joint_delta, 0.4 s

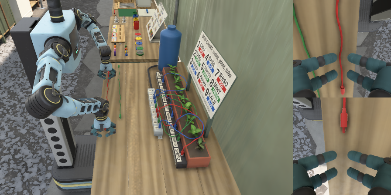R joints 37 89 -87 132 52 -55 54, 248 -321 27, 0 2 -100, 100 2 0, 17, tips 19 -16 109, 19 17 109, -19 17 109, -19 -17 109. L joints 20 68 -70 136 40 -75 67, 244 210 28, 0 -1 -100, -100 4 0, 16, tips 19 17 109, 19 -16 109, -19 -16 109, -19 17 109. Torso joints 790. Base. Camera 370 -1107 926, 10 77 -63, 99 -10 3

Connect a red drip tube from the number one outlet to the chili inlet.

R500501500500500501500499t500500500i500500500m500500500r500500500 L499501500502499500501501t500500500i500500499m500500499r500499500 B501570499
